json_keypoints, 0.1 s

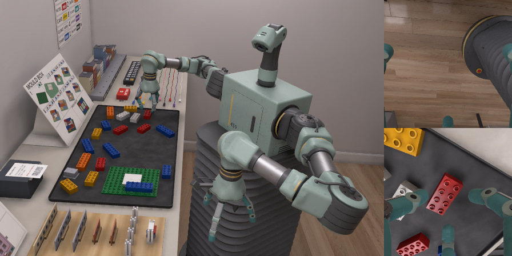R 149 -605 55, 0 0 -100, -81 59 0, 59, tips 0 -37 147, 33 19 147, -33 19 147. L 372 256 133, 0 0 -100, 0 -100 0, 142, tips 0 82 147, 71 -41 147, -71 -41 147. Base. Camera 926 828 843, -52 -71 -48, -83 55 8
{"right": {"points": [149.2, -605.8, 175.3, 180.9, -628.9, 55.2, 116.6, -582.1, 55.5], "thumb": [0.0, -37.2, 146.9], "index": [33.0, 19.2, 146.6], "middle": [-32.5, 19.1, 146.7]}, "left": {"points": [372.6, 256.0, 253.4, 372.4, 175.0, 133.4, 372.3, 337.1, 133.4], "thumb": [0.0, 82.0, 146.6], "index": [71.1, -41.1, 146.5], "middle": [-71.1, -41.0, 146.5]}, "base": [0.0, 0.0, 0.000]}

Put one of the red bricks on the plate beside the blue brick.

{"right": {"points": [149.1, -604.9, 173.8, 180.9, -628.1, 53.6, 116.4, -581.2, 54.0], "thumb": [0.0, -36.8, 146.8], "index": [32.8, 19.3, 146.6], "middle": [-32.7, 19.0, 146.7]}, "left": {"points": [372.5, 256.1, 253.4, 372.3, 174.9, 133.5, 372.3, 337.0, 133.3]}, "base": [0.0, 0.1, 0.000]}
